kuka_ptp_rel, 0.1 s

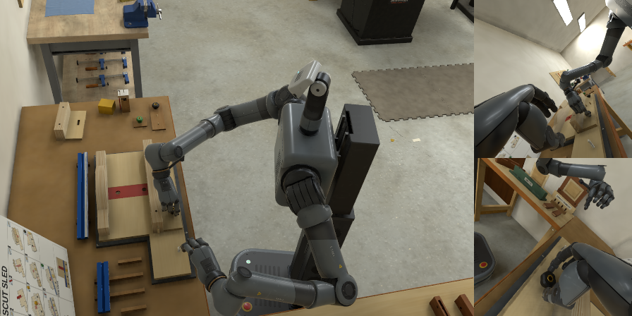R joints 48 24 -47 94 83 -80 -52, 487 73 64, -1 4 -100, -40 91 4, 17, tips 17 24 123, 25 68 125, 6 45 63, -14 43 56. L joints -33 41 45 128 128 -73 -58, 369 342 207, 38 -55 -75, -43 61 -67, 42, tips 16 -18 124, 26 -76 125, 6 -76 125, -15 -75 121. Torso joints 651. Base. Camera 315 1115 1454, -3 -69 -72, -100 -4 8

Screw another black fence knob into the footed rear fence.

R: PTP_REL {A1 -0.06, A2 0.07, A3 0.01, A4 0.20, A5 -0.03, A6 0.00, A7 0.09}
R: GRIP(18.0)
R: SET_thumb({thumb_x -0.3, thumb_y -1.5, thumb_z 0.3})
L: PTP_REL {A1 -0.06, A2 -0.05, A3 0.07, A4 0.07, A5 0.03, A6 -0.02, A7 -0.01}
L: GRIP(41.9)
